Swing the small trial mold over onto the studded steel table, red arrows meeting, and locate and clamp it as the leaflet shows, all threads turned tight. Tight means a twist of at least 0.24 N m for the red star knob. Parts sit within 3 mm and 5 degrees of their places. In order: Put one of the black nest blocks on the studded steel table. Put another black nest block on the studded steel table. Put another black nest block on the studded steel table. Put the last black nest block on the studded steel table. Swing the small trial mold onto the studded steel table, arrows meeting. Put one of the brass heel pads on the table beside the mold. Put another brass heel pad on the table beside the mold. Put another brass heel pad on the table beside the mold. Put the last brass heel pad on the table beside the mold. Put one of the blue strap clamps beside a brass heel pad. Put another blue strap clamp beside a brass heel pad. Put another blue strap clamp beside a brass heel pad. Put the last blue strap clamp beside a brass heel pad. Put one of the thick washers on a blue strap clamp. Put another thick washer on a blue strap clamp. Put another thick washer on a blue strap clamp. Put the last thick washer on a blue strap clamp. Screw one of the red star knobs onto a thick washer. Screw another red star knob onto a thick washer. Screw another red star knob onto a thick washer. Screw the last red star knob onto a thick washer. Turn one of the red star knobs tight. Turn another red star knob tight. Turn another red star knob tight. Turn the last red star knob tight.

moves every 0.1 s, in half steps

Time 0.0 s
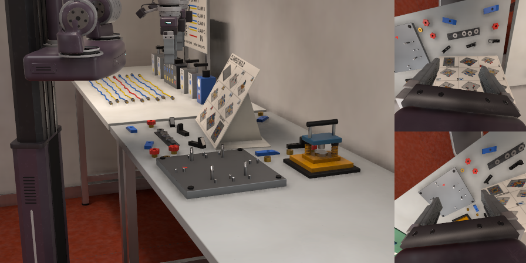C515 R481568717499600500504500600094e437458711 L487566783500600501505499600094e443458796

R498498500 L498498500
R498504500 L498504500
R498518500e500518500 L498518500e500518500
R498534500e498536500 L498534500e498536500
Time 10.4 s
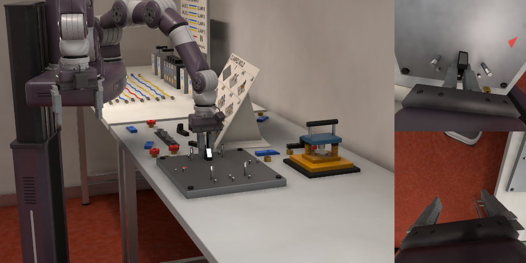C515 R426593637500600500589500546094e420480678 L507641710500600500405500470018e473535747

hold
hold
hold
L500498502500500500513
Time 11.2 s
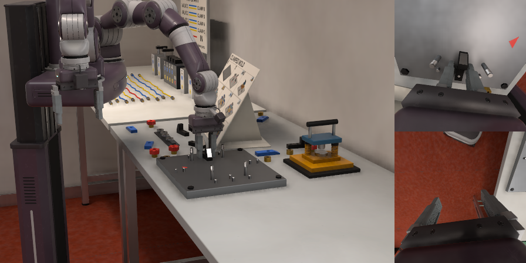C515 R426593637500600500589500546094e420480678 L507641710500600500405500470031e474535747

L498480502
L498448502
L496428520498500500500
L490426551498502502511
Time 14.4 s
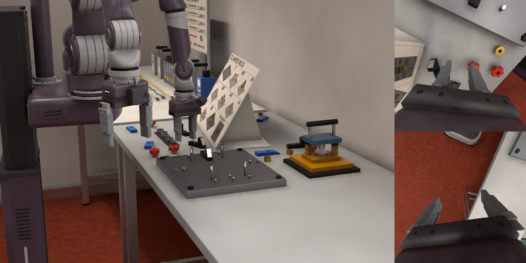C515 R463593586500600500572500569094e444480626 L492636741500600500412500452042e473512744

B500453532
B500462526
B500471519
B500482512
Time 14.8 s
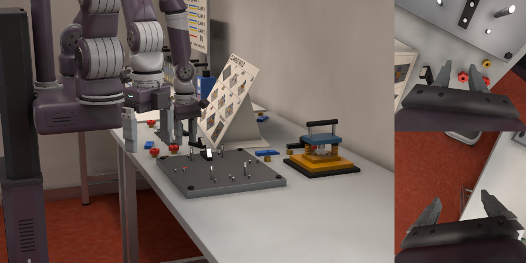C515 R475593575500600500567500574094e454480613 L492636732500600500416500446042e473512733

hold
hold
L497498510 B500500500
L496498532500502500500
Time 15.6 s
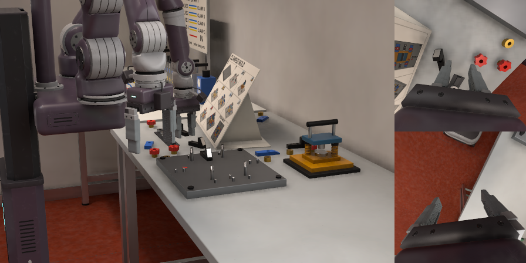C515 R476593575500600500567500575094e455481611 L491635754500600499414500448042e471512746

L489494632502506500500
L491492632502506500500
L491492630502506500500
L492494626502506500500
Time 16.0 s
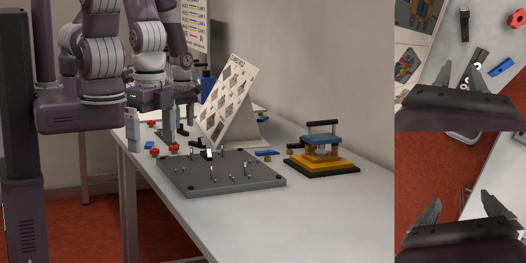C515 R476593575500600500567500575094e455481611 L489634781501600499412500452042e465514763

L491494620
L493494600502504500500
L494496574
L496496540
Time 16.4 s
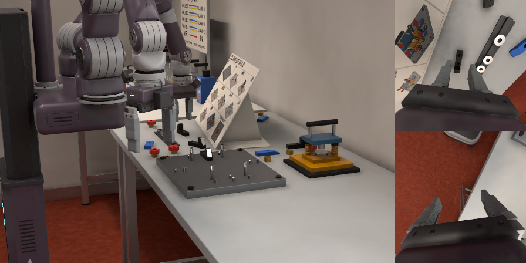C515 R476593575500600500567500575094e455481611 L488633799500600499411500454042e461517774

hold
L500498502
hold
L498502500
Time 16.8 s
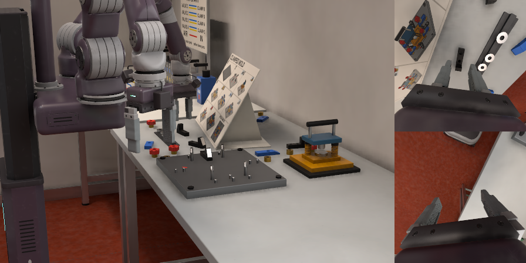C515 R476593575500600500567500575094e455481611 L488633801500600499411500454042e460518775

L500520498502500500500
L503540494
L505548494
L502546496
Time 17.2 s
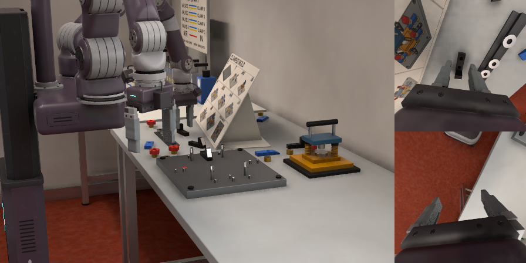C515 R476593575500600500567500575094e455481611 L489641800500600500411500454042e463523776

L500538498
L498524500
L498512500
hold
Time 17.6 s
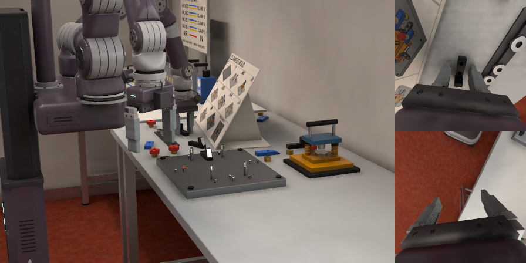C515 R476593575500600500567500575094e455481611 L489646800500600500411500454042e464528777

hold
L498498500502500500460
L498498500500500500460
L498498498500500500460
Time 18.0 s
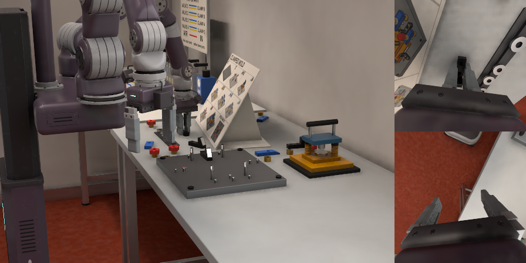C515 R476593575500600500567500575094e455481611 L489646800500600500411500454017e464528777

L498498500500500500483
hold
hold
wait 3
L498466498
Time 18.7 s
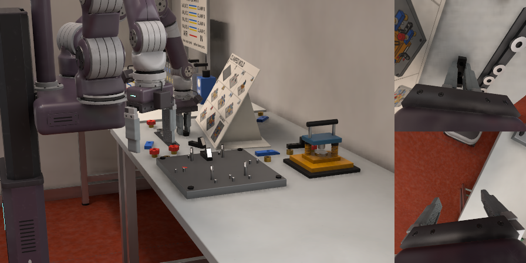C515 R476593575500600500567500575094e455481611 L489646800500600500411500454018e464528777

L499434492500502500500
L500420464500514500500
L498426431498528500500
L499450397498542500500
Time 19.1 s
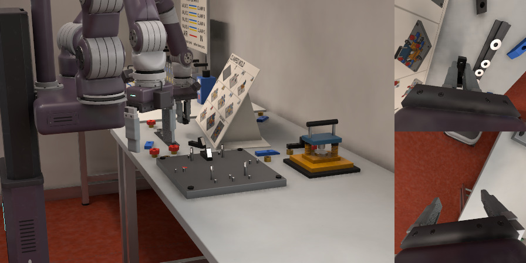C515 R476593575500600500567500575094e455481611 L489632793500600501407501463018e462515770

L500476377498550500500
L499492369500552502500
L499494367498554502500
L499494367498556500500
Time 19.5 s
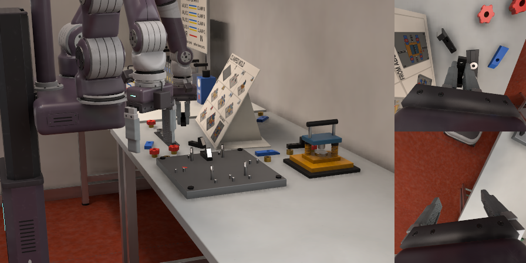C515 R476593575500600500567500575094e455480611 L489629766500600501400500500018e465508754

L497494367498554500500
L497494367498554500500
L499494367498554500500
L499494367496554500500
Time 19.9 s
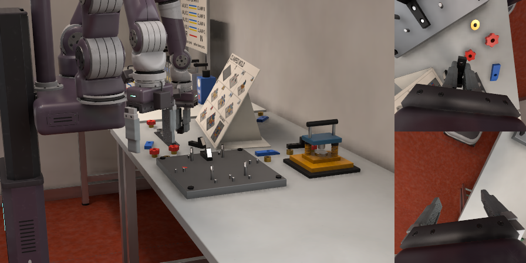C515 R476593575500600500567500575094e455480611 L489628738500600502408500539018e467505735

L497494367496554500500
L497496367498554502500
L499496367498556502500
L499494367496556500500
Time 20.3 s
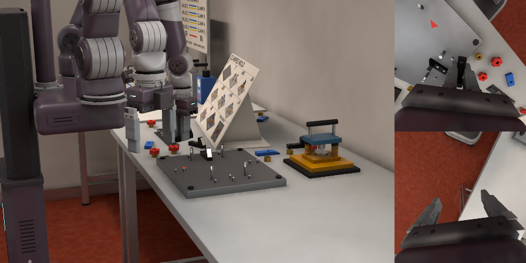C515 R476593575500600500567500575094e455480611 L489627713500600502427499568018e466505714

L499494367496554500500
L498502373496552500500
L497512385496548502500
L497528417498534502500
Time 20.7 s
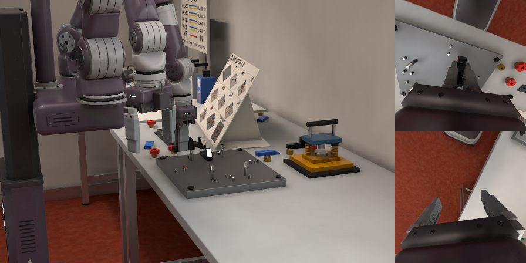C515 R476593575500600500567500575094e455480611 L489628683500600501462499593018e464508698

L499542454498518500500
L500532482
hold
L498500502498502500500
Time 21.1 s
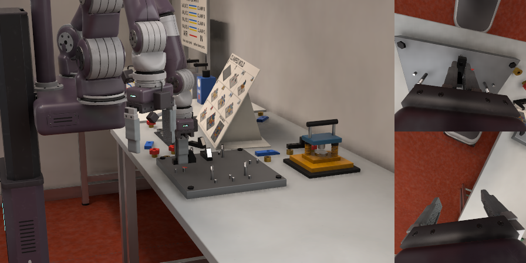C515 R476593575500600500567500575094e455480611 L489634676500600500470500595018e465514693

hold
hold
hold
L498502500
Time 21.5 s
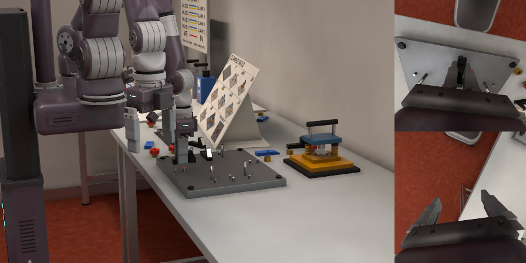C515 R476593575500600500567500575094e455480611 L489634676500600500470500596018e465514693

L498508500
L498510500
L496510500
L496508500
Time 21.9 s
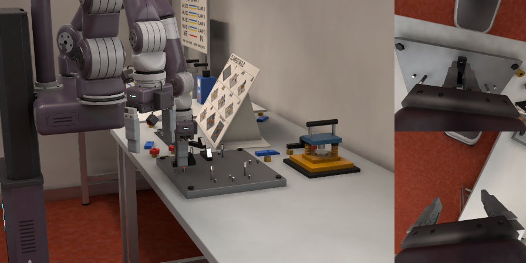C515 R476593575500600500567500575094e455480611 L489637676500600500470500596018e466516692

L498510500
L500510500
L500510502
L498508502
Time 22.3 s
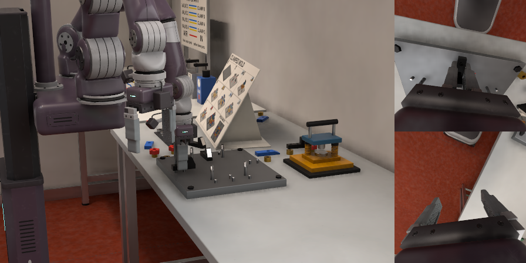C515 R476593575500600500567500575094e455480611 L489639676500600500470500596018e467518691

L498508502
L500510502
L500510502
L498506500
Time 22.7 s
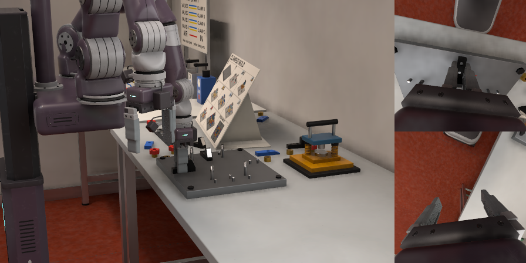C515 R476593575500600500567500575094e455480611 L489641676500600500470500595018e467519691

L498498502
hold
hold
hold
